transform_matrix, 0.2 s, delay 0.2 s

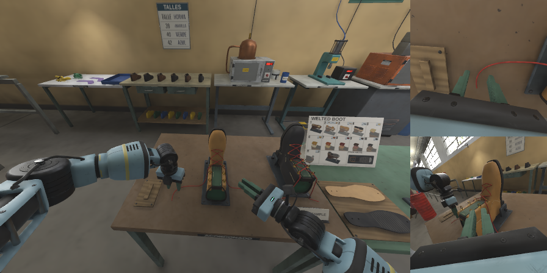R 465 -114 165, 70 71 -8, 72 -70 -1, 13. L 513 182 36, -1 0 -100, -15 -99 0, 40. Base. Camera 150 6 614, 80 6 -60, 7 -100 0
right matrix: 0.059 0.715 0.696 0.465 0.052 -0.699 0.713 -0.114 0.997 -0.006 -0.078 0.165; gripper: 0.013
left matrix: 0.988 -0.152 -0.006 0.513 -0.152 -0.988 0.000 0.182 -0.006 0.001 -1.000 0.036; gripper: 0.040
base: 0.000 0.000 0.000

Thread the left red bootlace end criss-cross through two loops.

right matrix: 0.058 0.715 0.697 0.465 0.053 -0.699 0.713 -0.114 0.997 -0.005 -0.078 0.165
left matrix: 0.990 -0.140 -0.006 0.505 -0.140 -0.990 0.000 0.183 -0.006 0.001 -1.000 0.031; gripper: 0.036
